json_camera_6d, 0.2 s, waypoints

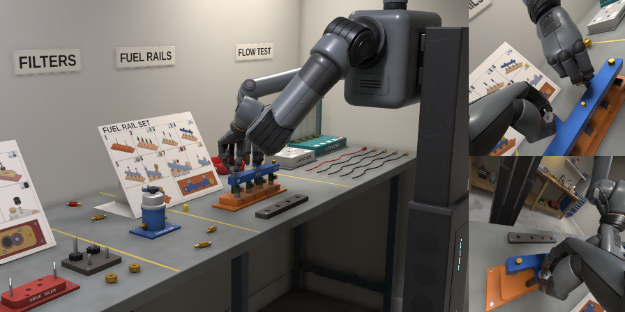R 76 10 1949, 0 97 22, 13 22 -97, 19, tips 17 29 123, 25 65 125, 6 64 124, -13 40 64. L -1 31 1845, -1 98 21, 55 18 -82, 18, tips 17 -29 124, 25 -65 124, 6 -63 125, -13 -40 64. Base. Camera 544, 0 -98 -21
{"right": {"position": [0.076, 0.010, 1.949], "rotation": [0.992, -0.029, 0.124, 0.127, 0.222, -0.967], "gripper": 0.019, "thumb": [0.017, 0.029, 0.123], "index": [0.025, 0.065, 0.125], "middle": [0.006, 0.064, 0.124], "ring": [-0.013, 0.040, 0.064]}, "left": {"position": [-0.001, 0.031, 1.845], "rotation": [0.834, -0.107, 0.541, 0.551, 0.176, -0.816], "gripper": 0.018, "thumb": [0.017, -0.029, 0.124], "index": [0.025, -0.065, 0.124], "middle": [0.006, -0.063, 0.125], "ring": [-0.013, -0.040, 0.064]}, "base": [0.000, 0.000, 0.000]}

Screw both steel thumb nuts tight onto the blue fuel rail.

{"right": {"position": [0.076, 0.010, 1.948], "rotation": [0.943, 0.072, -0.324, -0.332, 0.207, -0.920], "gripper": 0.004, "thumb": [0.018, 0.037, 0.121], "index": [0.025, 0.060, 0.123], "middle": [0.006, 0.059, 0.122], "ring": [-0.013, 0.040, 0.061]}, "left": {"position": [-0.002, 0.031, 1.845], "rotation": [0.993, -0.018, 0.116, 0.117, 0.208, -0.971], "gripper": 0.004, "thumb": [0.017, -0.039, 0.121], "index": [0.025, -0.060, 0.123], "middle": [0.006, -0.057, 0.123], "ring": [-0.013, -0.040, 0.062]}, "base": [0.000, 0.000, 0.000]}
